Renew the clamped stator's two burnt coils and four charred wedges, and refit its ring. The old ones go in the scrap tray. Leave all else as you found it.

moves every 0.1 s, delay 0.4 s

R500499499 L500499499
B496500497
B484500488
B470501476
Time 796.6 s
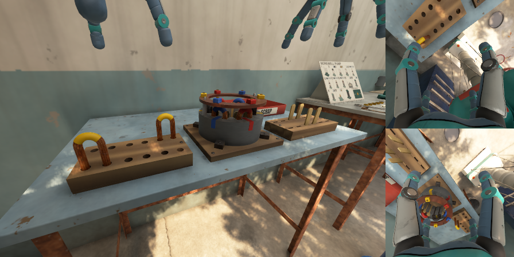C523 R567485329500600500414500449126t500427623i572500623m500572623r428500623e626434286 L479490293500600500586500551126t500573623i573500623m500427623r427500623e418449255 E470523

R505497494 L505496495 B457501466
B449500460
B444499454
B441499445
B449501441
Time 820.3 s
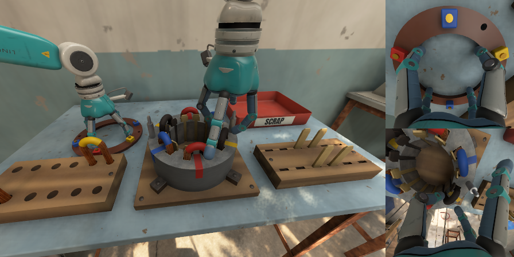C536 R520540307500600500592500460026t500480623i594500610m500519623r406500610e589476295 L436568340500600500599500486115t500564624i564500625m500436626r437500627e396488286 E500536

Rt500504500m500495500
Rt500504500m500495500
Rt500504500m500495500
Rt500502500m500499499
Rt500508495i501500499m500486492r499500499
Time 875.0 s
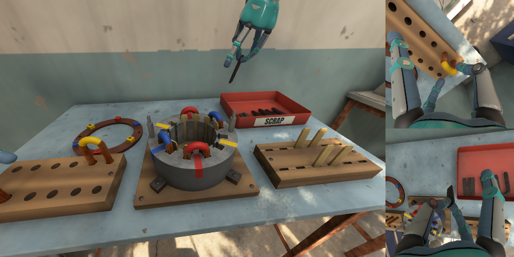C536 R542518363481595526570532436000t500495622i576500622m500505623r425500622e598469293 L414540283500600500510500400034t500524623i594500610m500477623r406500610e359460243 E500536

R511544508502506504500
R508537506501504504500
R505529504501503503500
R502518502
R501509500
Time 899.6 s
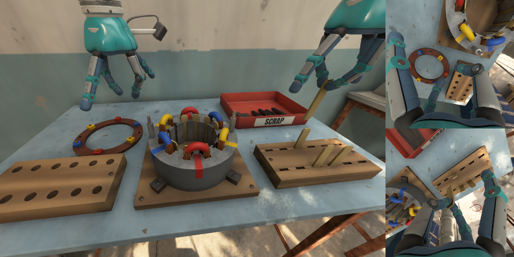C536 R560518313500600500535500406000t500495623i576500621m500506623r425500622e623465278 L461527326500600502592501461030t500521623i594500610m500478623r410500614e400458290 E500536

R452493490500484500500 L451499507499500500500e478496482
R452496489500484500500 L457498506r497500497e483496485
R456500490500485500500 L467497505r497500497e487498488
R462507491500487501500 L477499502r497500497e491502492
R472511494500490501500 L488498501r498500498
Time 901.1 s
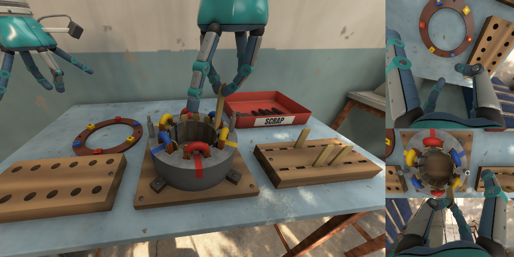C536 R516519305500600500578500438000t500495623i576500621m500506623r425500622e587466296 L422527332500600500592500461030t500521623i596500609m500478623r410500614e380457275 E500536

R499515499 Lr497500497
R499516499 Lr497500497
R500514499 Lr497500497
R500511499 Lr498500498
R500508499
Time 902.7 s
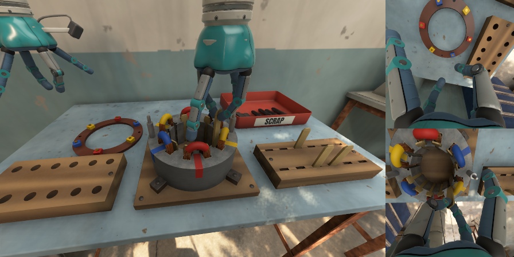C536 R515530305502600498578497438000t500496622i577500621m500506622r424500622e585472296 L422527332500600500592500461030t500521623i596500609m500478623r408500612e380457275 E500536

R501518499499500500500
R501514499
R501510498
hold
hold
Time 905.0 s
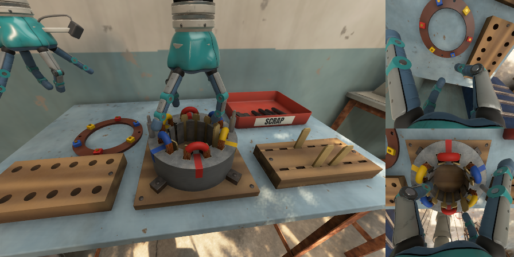C536 R505532312500600499578499438086t500450623i595500609m500550623r404500609e574473297 L422527332500600500592500461030t500521623i596500609m500478623r408500612e380457276 E500536

R500504499
R500508499
R500512499
R500516498
R500520499501500501500
R500520499
R500519498
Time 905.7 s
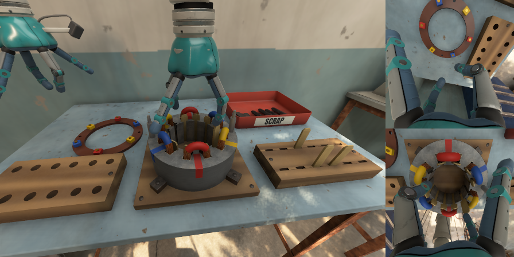C536 R505534313501600499578499437088t500449623i595500610m500551623r404500609e574475297 L422527332500600500592500461030t500521623i596500609m500478623r408500612e380457276 E500536

R500515498
R500511498
hold
hold
Rm500498503
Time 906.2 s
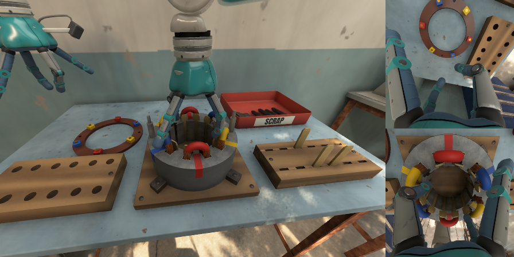C536 R505542313501600500578499438088t500449623i595500610m500551622r404500609e573479297 L422527332500600500592500461030t500521623i596500609m500478623r408500612e380457276 E500536

hold
Lt500501500r497500497
Rm500498503 Lt500508503i497500503m500493503r499500500
Lt500524505i489500508m500476505r507500505
Rm500498504 Lt500537503i482500512m500460503r515500509
Lt500541498i480500512m500457498r518500510
Lt500530495i485500508m500468495
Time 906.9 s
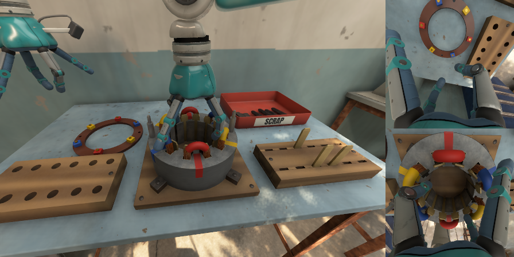C536 R505542313502600499578498438089t500449623i595500610m500551622r404500609e572479297 L422527332500600500592500461030t500522623i596500609m500478623r408500612e380457276 E500536

Rm500498503 Lm500483495
hold
hold
R500504498t500503500m500497501
R501497498t500511500m500490500
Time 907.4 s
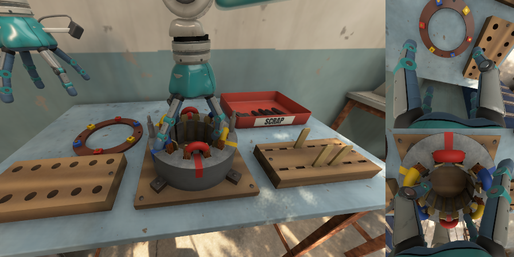C536 R505542313502600499578497438088t500449623i595500610m500551624r404500609e572479297 L422527332500600500592500461124t500569625i575500622m500432625r425500622e380457276 E500536

R502485498m500491499
R505472499502502502500t500509500m500491499
R513468498501505501500t500511500m500488499
R524474496500508501500t500512500m500488500
R536484495500511501500t500512500m500488500
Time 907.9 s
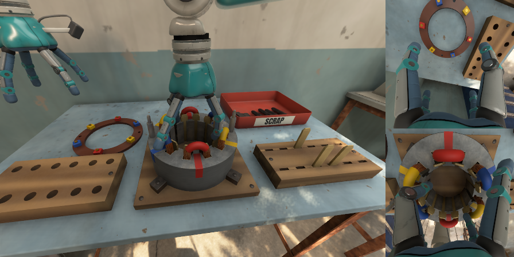C536 R505541312502600499578498438077t500455623i595500610m500546624r404500609e574477297 L422527332500600500592500461126t500573623i573500623m500428623r427500623e380457275 E500536

R545494494500514500500t500513500m500488500
R549500493500516500500t500506500m500487500
R551502492500517500500t500506500m500494500
R551502493500517500500m500494500
R551502493500516500500t500509497i500500499m500489496r501500501
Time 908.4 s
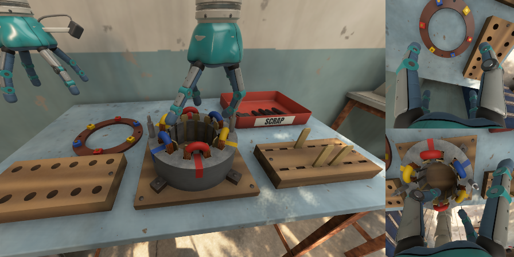C536 R517529311500600500569500427045t500472623i595500610m500531623r404500609e590471295 L422527332500600500592500461126t500573623i573500623m500428623r427500623e380457275 E500536

R551503492500516500500t500502499i501500499m500498499r500500499
R552503492500517500500i502500498
R551502493499516500500t500497501m500503501
R551504493499515500500
R548509493500513500500i503500497r498500498
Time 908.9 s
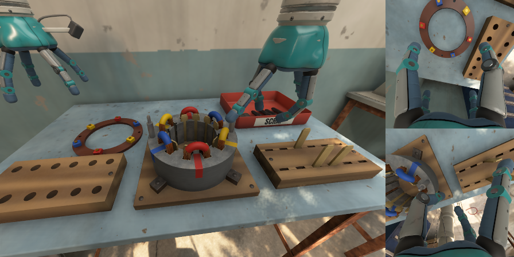C536 R545531307500600500543501410022t500482622i594500610m500518622r404500609e616471284 L422527332500600500592500461126t500573623i573500623m500428623r427500623e380457276 E500536

R543515494500510499500r498500498
R534519495500506499500r498500498
R525521496500504500500i502500498r498500498
R515516498r496500496
R508510498
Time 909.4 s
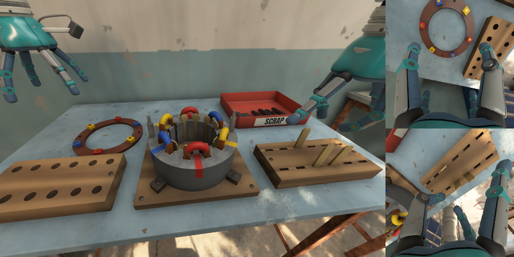C536 R572535303499600500516500401026t500480623i594500610m500520623r407500612e635469266 L422527332500600500592500461126t500573623i573500623m500428623r427500623e380457276 E500536

R503504499
hold
Ri502500498
R500499499
hold
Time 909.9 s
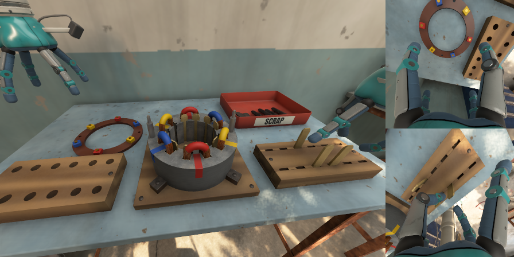C536 R582543301500600500511500401026t500480623i594500611m500520623r408500612e639471261 L422527332500600500592500461126t500573623i573500623m500428623r427500623e380457276 E500536

Ri502500498
R500502500t500504500i503500497m500496500
R501508500
R501511500t500504500
R501510500t500504500m500496500
R500506500t500504500m500496500
Rt500504500m500496500
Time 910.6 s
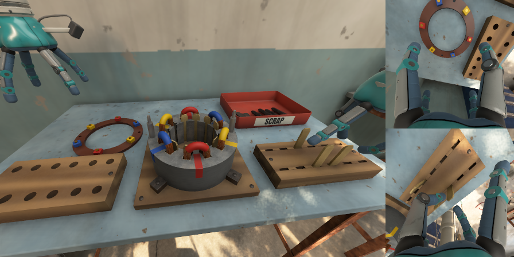C536 R583545302500600500511500401021t500483623i593500612m500518623r408500612e639473261 L422527332500600500592500461126t500573623i573500623m500428623r427500623e380457276 E500536

Rt500504500m500496500
R500499499t500504500m500496500
Rt500504500m500496500
Rt500504500m500495500
Rt500504500m500495500
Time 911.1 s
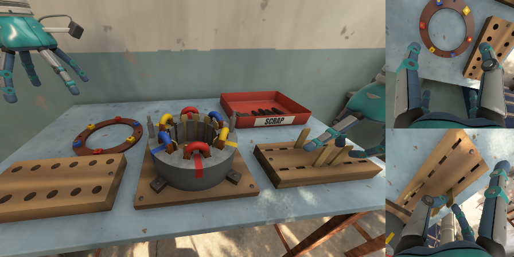C536 R583549302500600500511500401010t500489623i593500612m500513623r408500612e638474261 L422527332500600500592500461126t500573623i573500623m500428623r427500623e380457276 E500536

Rt500504500m500495500
Rt500502498m500495497
Rt500508494i502500499m500486491r498500498
Rt500514490i499500501m500478484r501500501
Rt500516489i496500503m500478483r504500503
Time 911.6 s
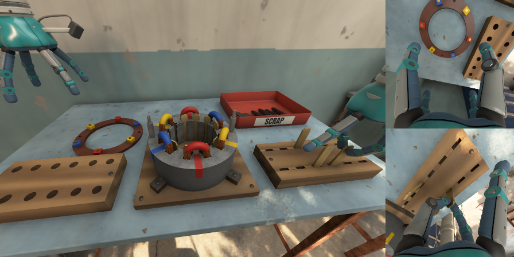C536 R583549302500600500511500401001t500493624i593500612m500508624r408500612e638474261 L422527332500600500592500461126t500573623i573500623m500428623r427500623e380457276 E500536

Ri494500505m500479484r504500503
Rt500515490i494500504m500479485r505500503
R500497499i494500504r505500503
R500494499r505500503
R500487499i495500503r506500503
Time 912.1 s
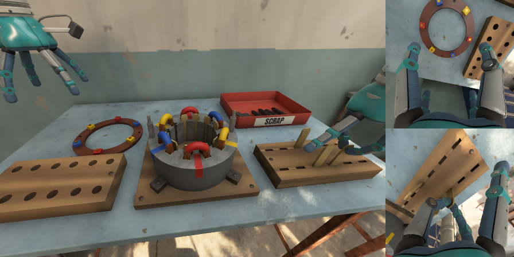C536 R583549302500600500511500401000t500494622i590500614m500506622r411500615e638474261 L422527332500600500592500461126t500573623i573500623m500428623r427500623e380457276 E500536

R500477499i495500503r506500503
R500467500500499500500r506500503e501481499
R499460500i497500502r506500503e501477498 Le500499500
R495458500500497500500
R489463500500494500500
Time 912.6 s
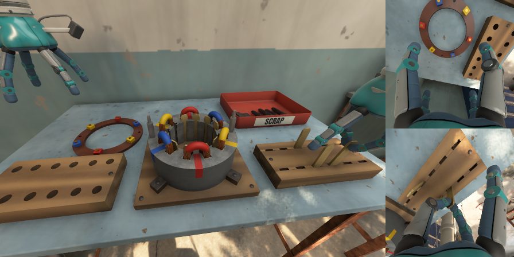C536 R583544302500600500511500401000t500494622i582500619m500506622r419500619e639472260 L422527332500600500592500461126t500573623i573500623m500428623r427500623e380457276 E500536

R483471502500490500500
R476480503500486499500i501500499
R471485504500483499500
R469487504499482500500
R469488503500482500500i498500501
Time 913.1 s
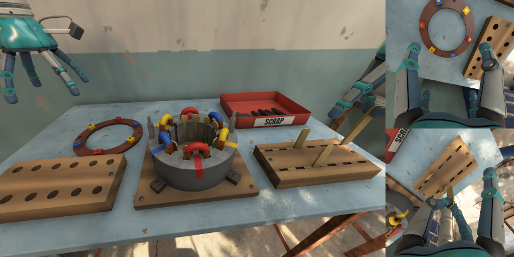C536 R578525303500600500521500402000t500494622i580500621m500506622r425500622e637463262 L422527332500600500592500461126t500573623i573500623m500428623r427500623e380457276 E500536

R469488503500482500500
R469488504500482500500
R468488504500482500500
R468489503500482500500
R469489503500482501500
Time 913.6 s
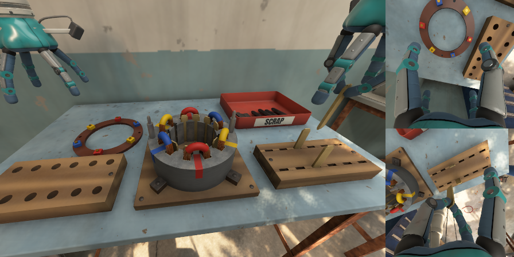C536 R562518305500600500552500414000t500494622i579500620m500506622r425500622e627463275 L422527332500600500592500461126t500573623i573500623m500428623r427500623e380457276 E500536

R469490504500482500500
R469493504500482500500
R468496503500482500500
R469498503501482500500
R469499503501482500500
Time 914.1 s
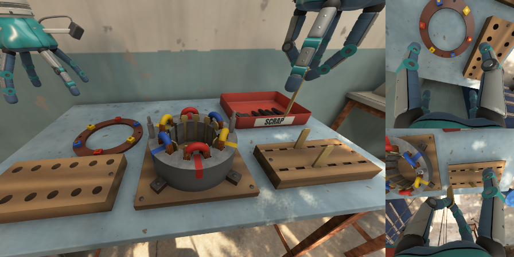C536 R545513308500600500578500437000t500494622i578500621m500506622r425500622e613463286 L422527332500600500592500461126t500573623i573500623m500428623r427500623e380457276 E500536

R470500503500482500500
R471502503500483500500
R475506503500486501500
R481510501500489501500
R489513500500493500500
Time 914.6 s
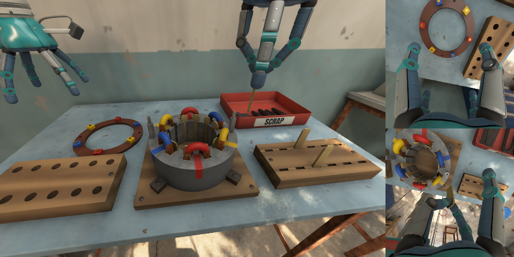C536 R528512310500600500594500467000t500494622i578500621m500506622r425500622e597463293 L422527332500600500592500461126t500573623i573500623m500428623r427500623e380457276 E500536

R494512500500496500500
R498508499
R500504499
hold
hold
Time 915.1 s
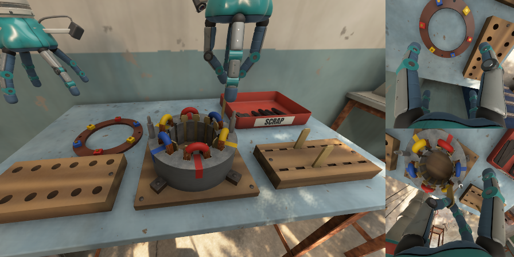C536 R519518312500600499599500485000t500494622i578500621m500506622r425500622e588467296 L422527332500600500592500461126t500573623i573500623m500428623r427500623e380457276 E500536

hold
R500500498500501499500
R500504498500501498500
R499510498
R499515499500501499500
R500516499
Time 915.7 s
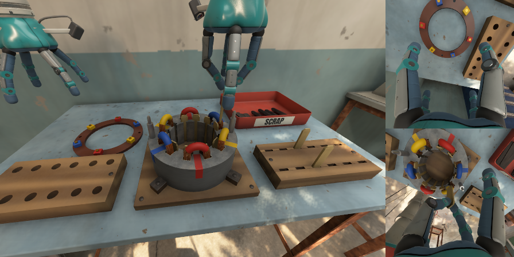C536 R519520312500600500599500484000t500494622i578500621m500506622r425500622e588468296 L422527332500600500592500461126t500573623i573500623m500428623r427500623e380457276 E500536

R500514499
R500510499
R500507499
R500505499
R500503499
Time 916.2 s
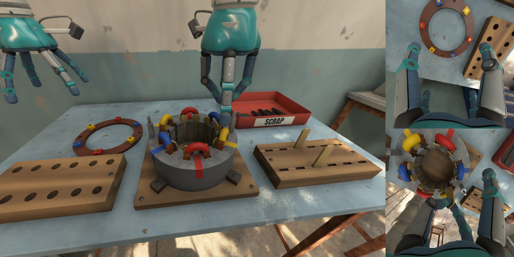C536 R518527311502600499599498483000t500494622i578500621m500506622r425500622e587472296 L422527332500600500592500461126t500573623i573500623m500428623r427500623e380457276 E500536

R500501499
hold
hold
R500500499t500519487m500474480r499500499
R500503499t500528475i501500499m500463461r498500499
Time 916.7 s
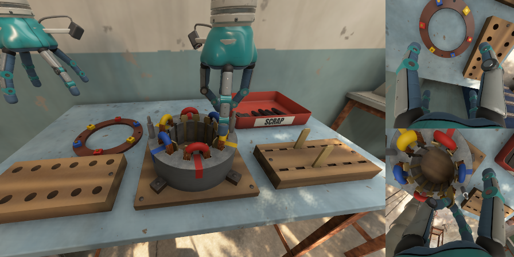C536 R518531312502600499599498483000t500494622i578500621m500506622r425500622e587473296 L422527332500600500592500461126t500573623i573500623m500428623r427500623e380457276 E500536

R500507499t500532468m500460450
R500512499i499500500m500460449r499500500
R501517499i498500501r501500500
R501520499i497500501
R500518498
R500514498
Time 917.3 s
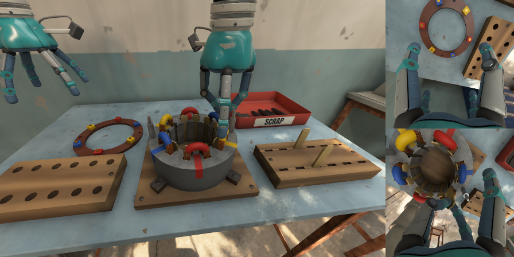C536 R518533312502600500599498483000t500496621i578500621m500506622r423500621e587474296 L422527332500600500592500461126t500573623i573500623m500428623r427500623e380457276 E500536

R501509499
hold
hold
hold
R500502499t500518487m500473479
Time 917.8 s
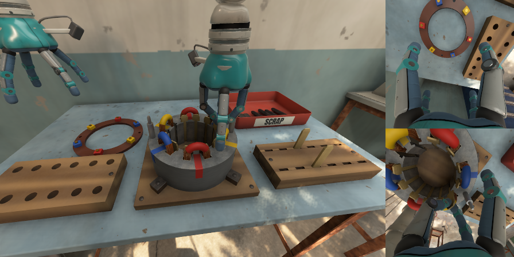C536 R518539312502600500599498483000t500496621i575500622m500506622r425500621e587478295 L422527332500600500592500461126t500573623i573500623m500428623r427500623e380457276 E500536

R500500499t500499500m500499500
R500497499t500499500m500501500
R500493499t500498500m500502500
R497485500t500497499m500503499
R491480501t500492500i506500497m500508500r494500497
R479484503501499501500t500482501i511500494m500519500r487500493
R471491505t500475502i515500491m500525501
R474496505500499501500t500472501i514500491m500528500r487500492
